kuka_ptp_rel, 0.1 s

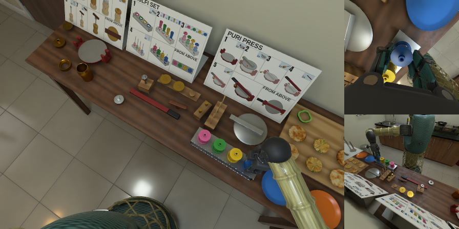R joints 114 112 77 134 -90 -103 -54, 369 -573 106, 0 0 -100, -97 23 0, 48. Torso joints 557. Base. Camera 207 -256 1043, 38 1 -93, -1 -100 -1

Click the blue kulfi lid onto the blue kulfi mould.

GRIP(63.6)
